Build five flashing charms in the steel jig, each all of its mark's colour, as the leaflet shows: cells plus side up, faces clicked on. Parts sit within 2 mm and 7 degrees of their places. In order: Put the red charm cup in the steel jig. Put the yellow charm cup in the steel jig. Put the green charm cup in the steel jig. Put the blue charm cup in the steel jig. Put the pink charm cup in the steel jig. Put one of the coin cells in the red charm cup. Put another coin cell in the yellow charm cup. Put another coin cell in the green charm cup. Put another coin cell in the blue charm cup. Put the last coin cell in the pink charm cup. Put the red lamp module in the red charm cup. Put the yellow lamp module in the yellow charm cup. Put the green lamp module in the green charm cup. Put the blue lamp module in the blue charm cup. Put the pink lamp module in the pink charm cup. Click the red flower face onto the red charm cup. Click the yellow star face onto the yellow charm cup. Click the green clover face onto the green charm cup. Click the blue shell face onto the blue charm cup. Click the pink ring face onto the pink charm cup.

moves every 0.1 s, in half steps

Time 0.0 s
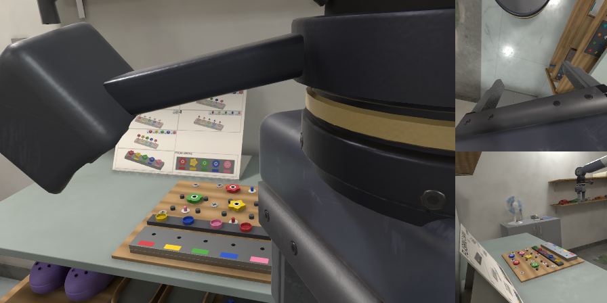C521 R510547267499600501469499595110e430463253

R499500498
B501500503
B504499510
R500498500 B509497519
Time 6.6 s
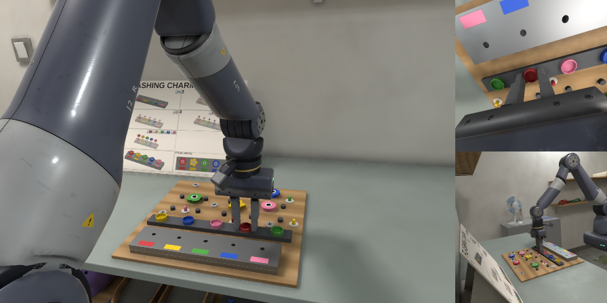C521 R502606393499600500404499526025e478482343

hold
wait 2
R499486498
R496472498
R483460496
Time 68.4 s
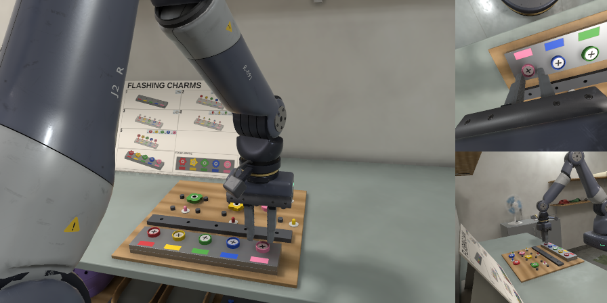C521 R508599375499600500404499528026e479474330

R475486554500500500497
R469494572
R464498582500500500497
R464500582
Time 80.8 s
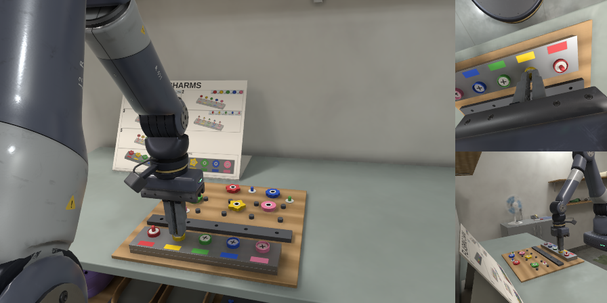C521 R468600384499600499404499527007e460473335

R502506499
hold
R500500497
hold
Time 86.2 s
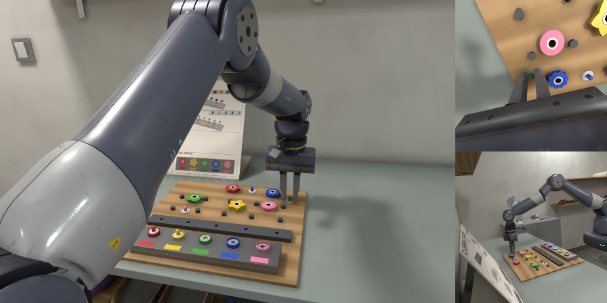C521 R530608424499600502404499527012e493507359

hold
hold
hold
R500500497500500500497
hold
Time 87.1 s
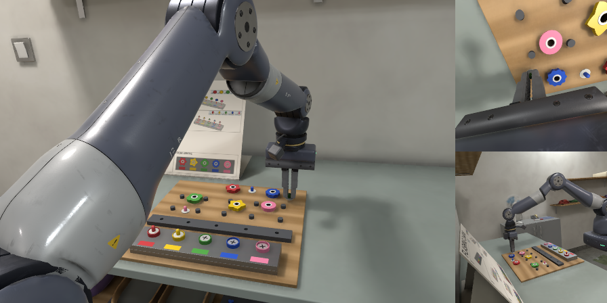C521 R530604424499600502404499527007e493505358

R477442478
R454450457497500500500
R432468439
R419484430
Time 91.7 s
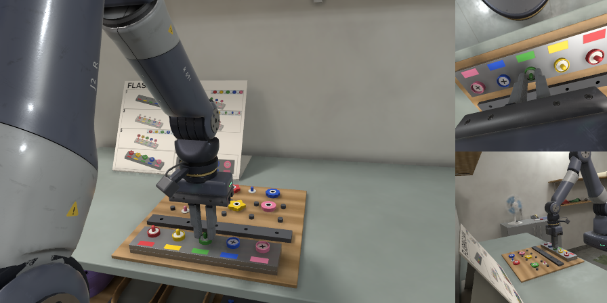C521 R482601381500600500404500527017e467473334

R500484500
R503470503
R512466524
R522470546
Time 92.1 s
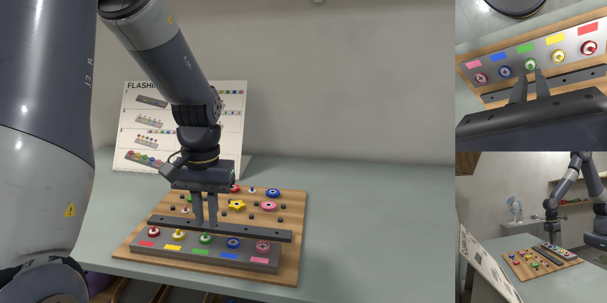C521 R484595385500600500404500527017e466471332

R533480569
R541488585
R545496592
R545498592
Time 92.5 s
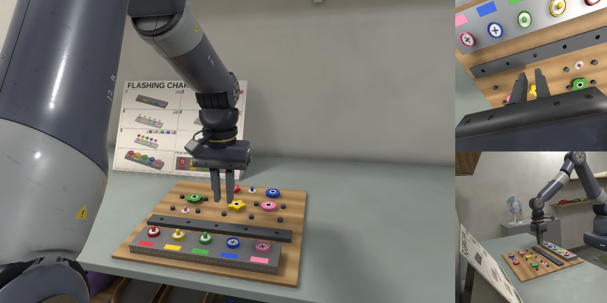C521 R492593403499600499404499527017e470478341

R545498592
R545498592
R545500595
R545502592
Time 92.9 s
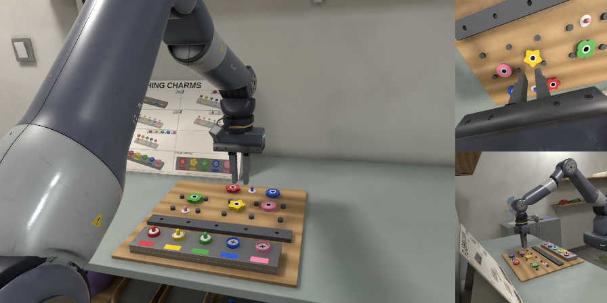C521 R502594424499600499404499527017e476490353

R540510583
R533518571504500499500
R522528549
R513530525
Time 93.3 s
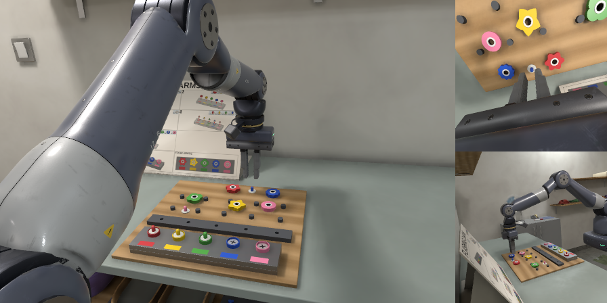C521 R508599438499600500404499527017e481505363

R505520509
hold
hold
hold
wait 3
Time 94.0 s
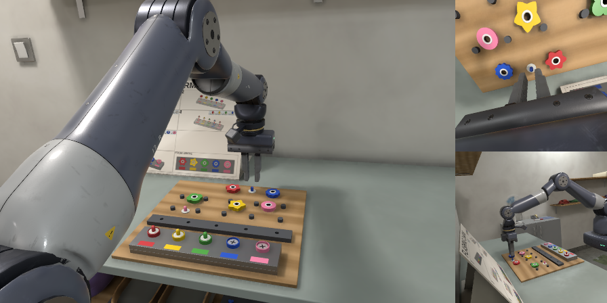C521 R509601438499600501404499527017e481507365

hold
hold
R500518497
R499536498
R499536498
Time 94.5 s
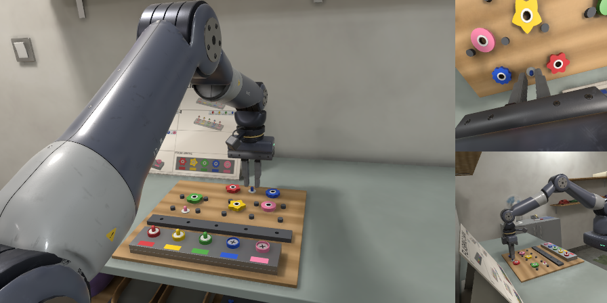C521 R509606438499600501404499527017e482509366

R499520498
R500508497
hold
hold
hold
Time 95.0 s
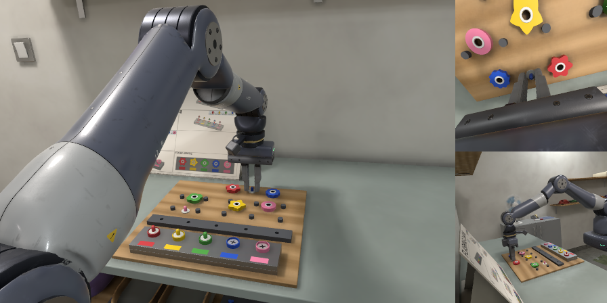C521 R509608438499600501404499527017e482511366

R500498500500498500490
hold
R499498498500500500500
R500498497
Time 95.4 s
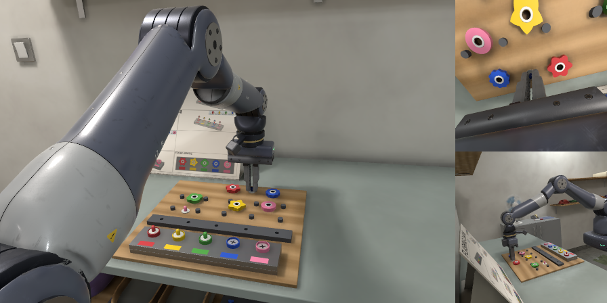C521 R509608438499600501404499526007e482511366

hold
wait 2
R499484498
R499466496
R497450487
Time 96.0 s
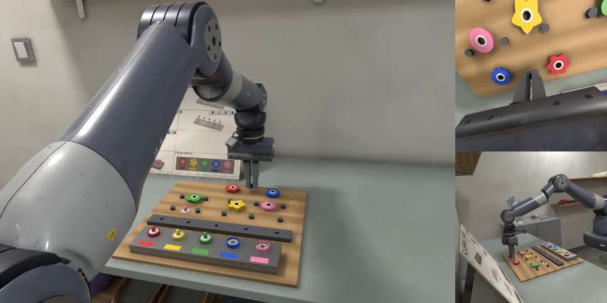C521 R508604438499600501404499526007e481509365

R494442471
R487450441
R483466413
R479484398
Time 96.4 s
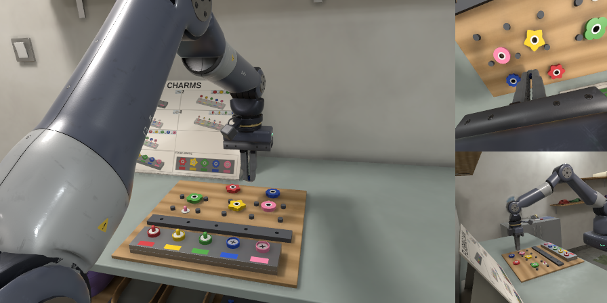C521 R506594426500600501404499527007e479494356

R478496394
R476500393497500500500
R476500393
R476500393
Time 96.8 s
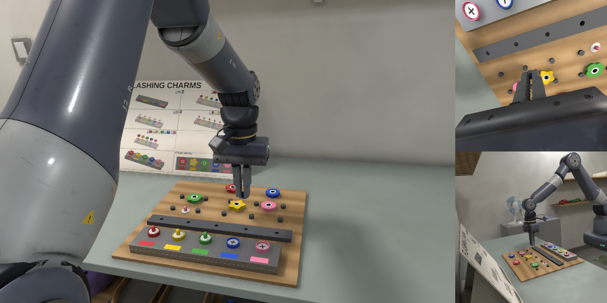C521 R501594404500600500404500527007e475481343

R478500391
R479502398
R480508413498500501500
R486516436
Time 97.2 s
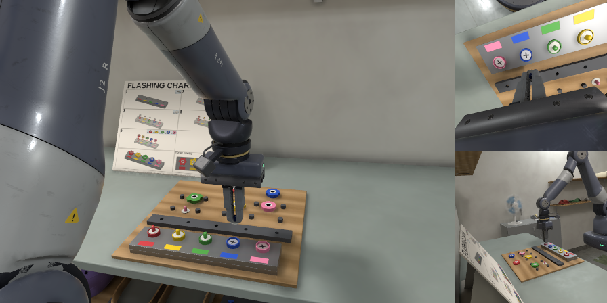C521 R496595382500600500404500527007e472472331

R491520458
R496514480
hold
hold
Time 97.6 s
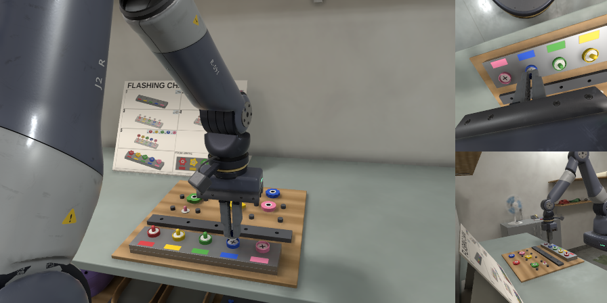C521 R495598377500600500404500527007e472472329

hold
hold
hold
R500500500
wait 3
R500508500
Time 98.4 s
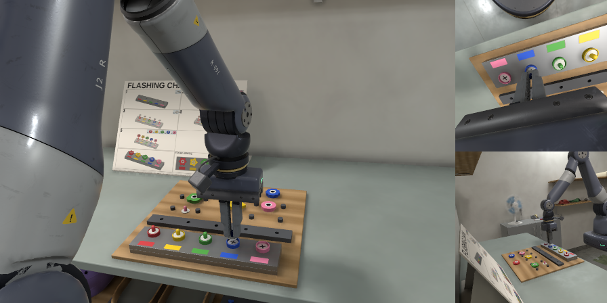C521 R495598377500600500404500527007e472472330

R502514499
R500516497
R500512497
R500506500
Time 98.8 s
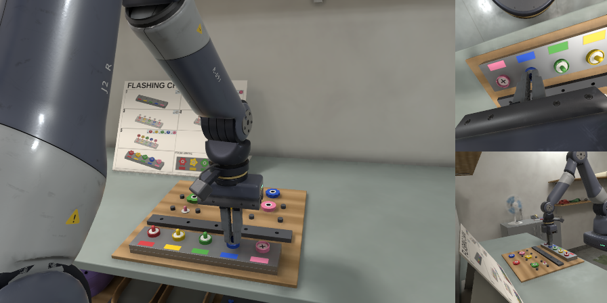C521 R495601377499600500404500527007e473473332

hold
hold
hold
R499500498500500500510
hold
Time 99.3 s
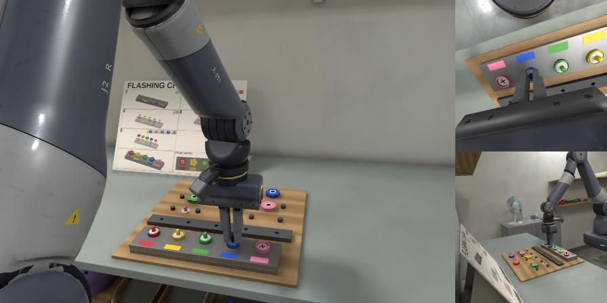C521 R495601377500600500404500527014e473473332

hold
hold
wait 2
R502486499
R500472503
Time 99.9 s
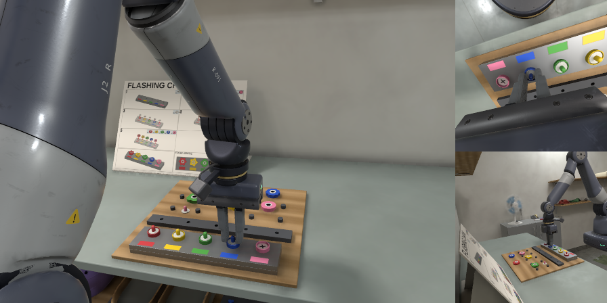C521 R495601377499600499404500527017e473473331

R487466519
R472466538
R457478558
R449490570
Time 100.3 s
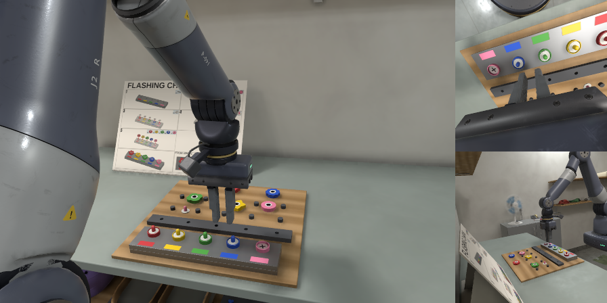C521 R491594383500600500404500527017e469472331

R445496579
R445498581
R442500584
R444500580
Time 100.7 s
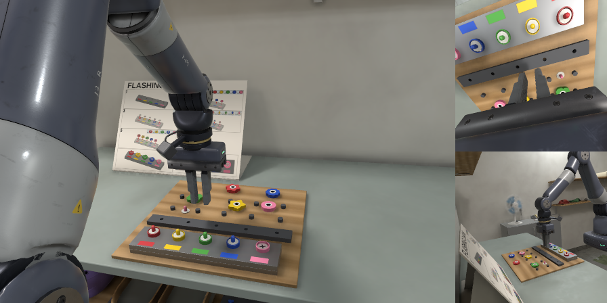C521 R477594403500600499404500527017e464477342

R450508572
R456520562
R469530541
R485530520
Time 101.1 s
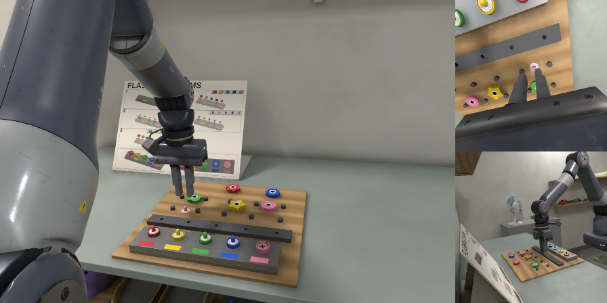C521 R468597415500600499404500527017e460484351

R497518505
R500506500
hold
hold
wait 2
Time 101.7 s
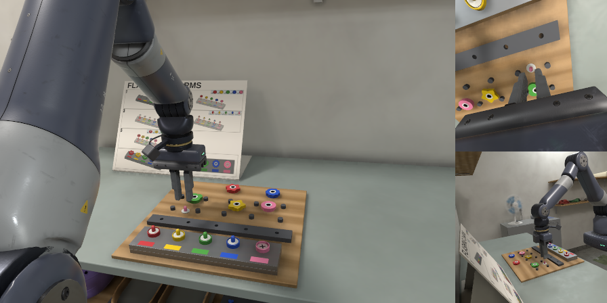C521 R467600417500600499404500527017e460486353

R502496496
hold
hold
hold
R500520500
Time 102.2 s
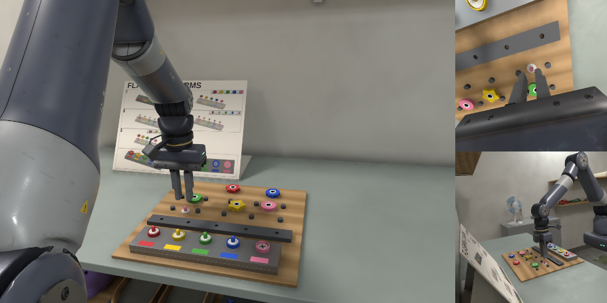C521 R467600417500600499404500527017e460486353

R500538500
R500536497
R500520497
R500510497
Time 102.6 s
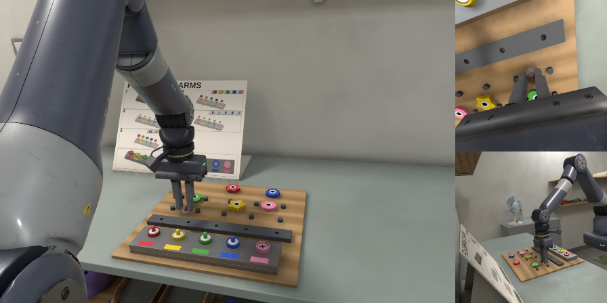C521 R467607417500600499404500527017e460489356

hold
hold
hold
R502498499501500502490
hold
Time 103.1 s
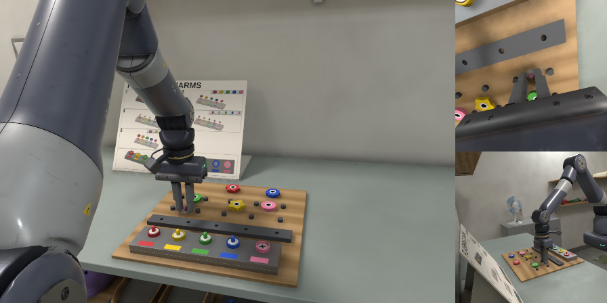C521 R467608417499600500404499527014e461489356

hold
hold
hold
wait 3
R500484497
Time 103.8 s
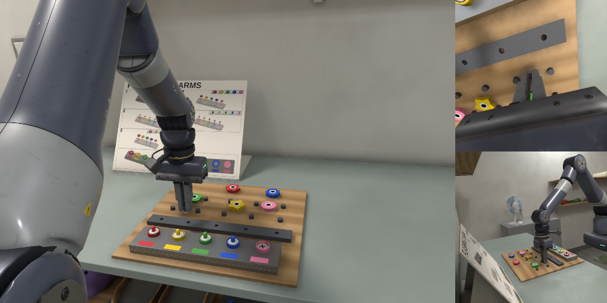C521 R467608417499600500404499527007e461489356

R500466497
R506446492
R516436482
R537442460
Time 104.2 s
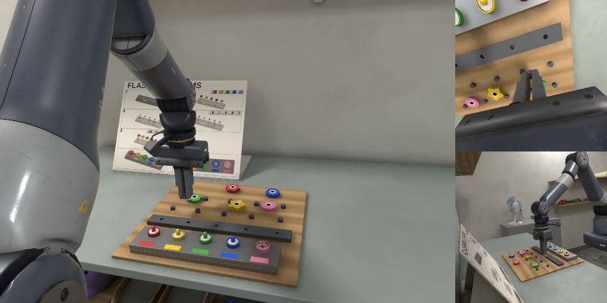C521 R470596414499600500404499527007e461484350

R556454439
R568476426499500498500
R573492422
R576500419
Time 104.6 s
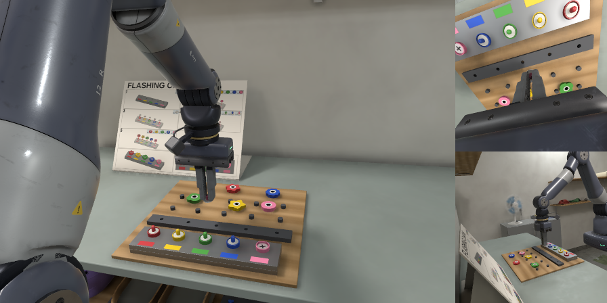C521 R485591399499600500404499527007e466476339

R576500419
R575500421
R575500418
R568508426
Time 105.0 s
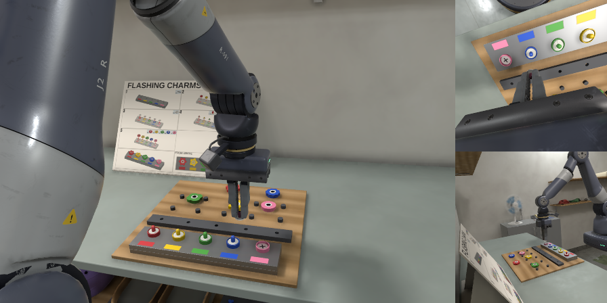C521 R501592381499600500404499527007e473472330

R560516435
R541526456
R524530475
R510522490
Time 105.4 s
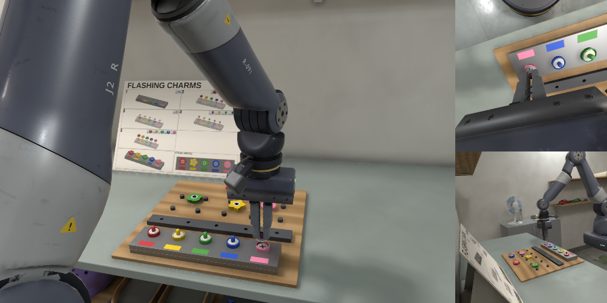C521 R509597373499600500404499527007e478473328

hold
hold
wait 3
R500500500
R498500501
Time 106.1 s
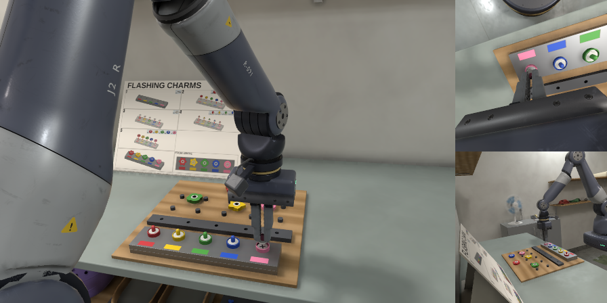C521 R509598373500600500404500527007e479473328

hold
hold
hold
R500508497
R500514497
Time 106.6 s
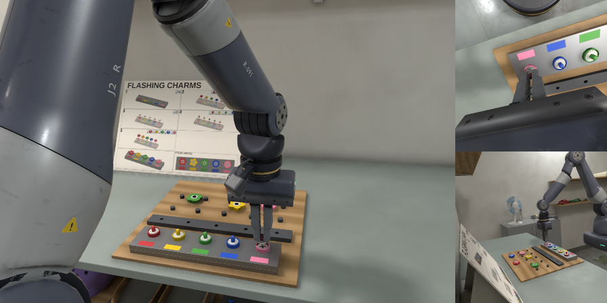C521 R509598373500600500404500527007e479473329

R502514499
R502512499
hold
hold
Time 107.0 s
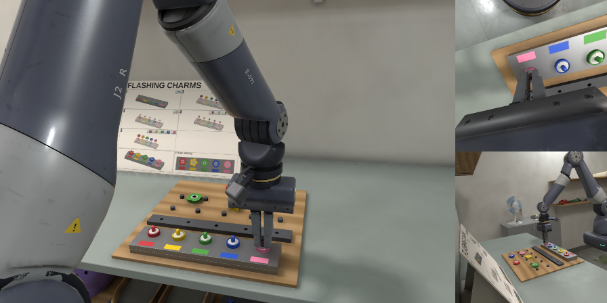C521 R509601373500600500404500527007e480474330

hold
R500500500500500500510
hold
hold
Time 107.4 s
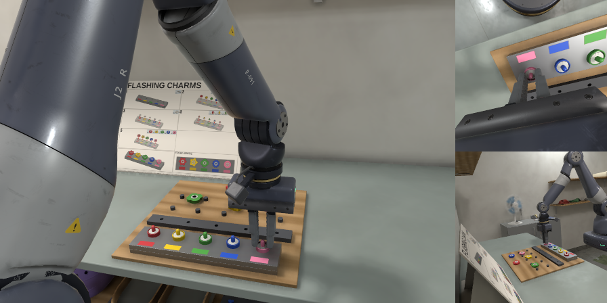C521 R509601373500600500404500527017e480475331

hold
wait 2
R499486498500500500528
R500472503
R495464522500494500500
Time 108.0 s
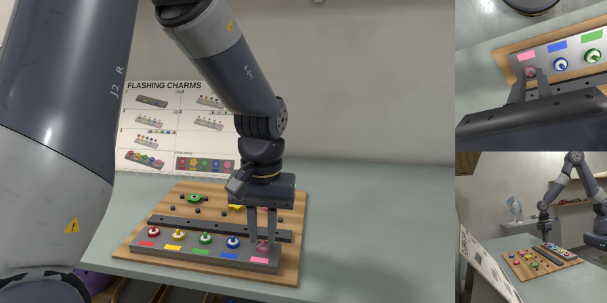C521 R509598373500600500404500527026e479473329

R490466544500488500500
R486476568500486500500
R485488582501486502500
R483496592501484502500
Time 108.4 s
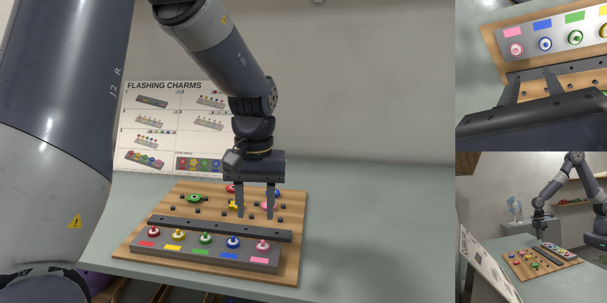C521 R506593387499600500402499517045e477475334

R481498596502484499500
R481498596502486499500
R482498595503486500500
R484500596501486502500
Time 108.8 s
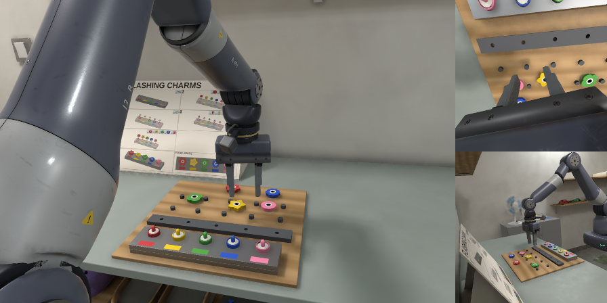C521 R502593408500600500400499506045e476483345

R482498595500486500500
R482500595502486499500
R483502592503486500500
R485514585503484500500
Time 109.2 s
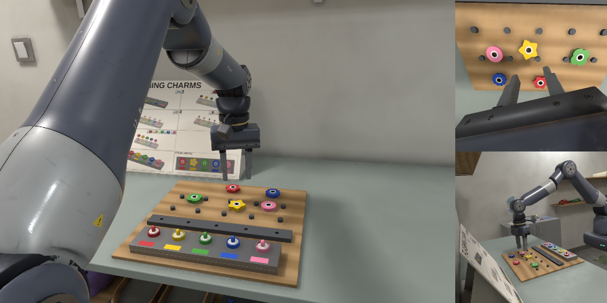C521 R498594430499600500400499495045e475495358

R486524571503484500500
R491532546500488500500
R497532521500490500500
R499520506
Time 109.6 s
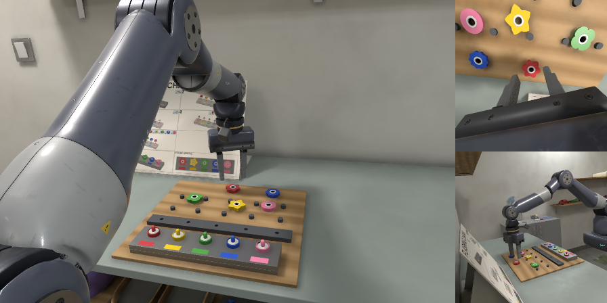C521 R496600441499600500401499485045e475506366

hold
hold
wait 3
R502498496
hold
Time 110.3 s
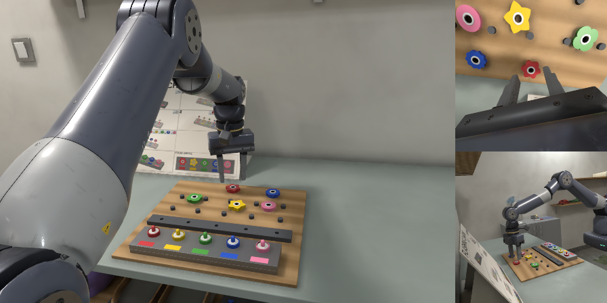C521 R496601441499600500401499485045e475506366

hold
hold
R499518498
R499536498
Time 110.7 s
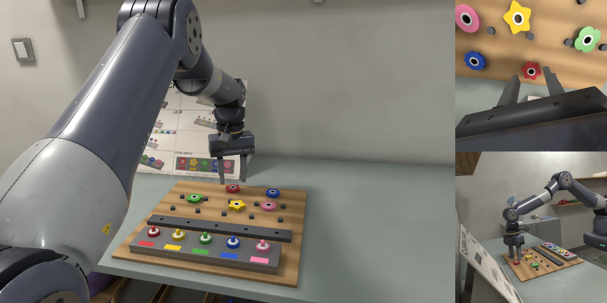C521 R496604440499600500401499485045e475507366

R499536498
R502522499
hold
R500502497
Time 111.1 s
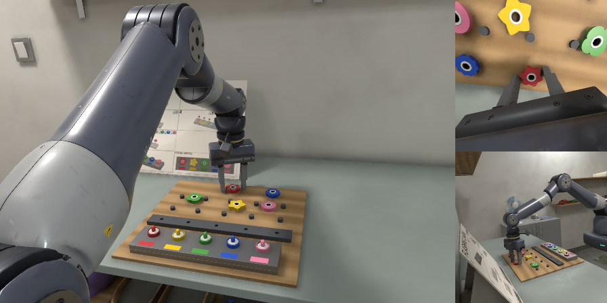C521 R496608440499600500401499485045e475510368

hold
hold
R500498500500500500460
R502498499500500500460
R500498497500500500460
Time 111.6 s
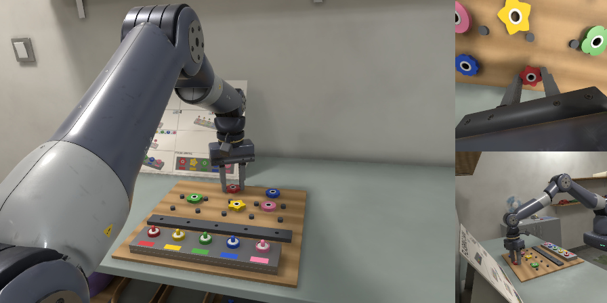C521 R496608441499600500401499485036e475510368

hold
hold
hold
R502484499
R500468497
